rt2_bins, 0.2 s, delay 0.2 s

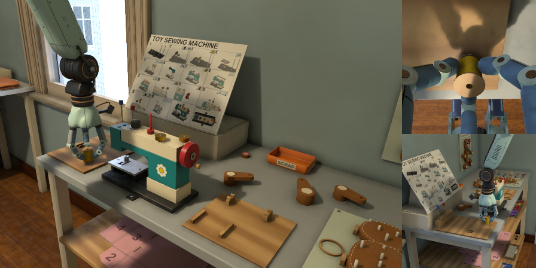R 402 38 30, 0 0 -100, -51 -86 0, 24, tips 0 -20 146, 18 10 146, -18 10 146. Base. Camera -86 -706 435, 76 53 -37, 59 -81 5

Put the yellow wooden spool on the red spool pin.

0 128 128 131 128 128 128 238 128 128 128 128 128 128 128 128 128 128 128 128
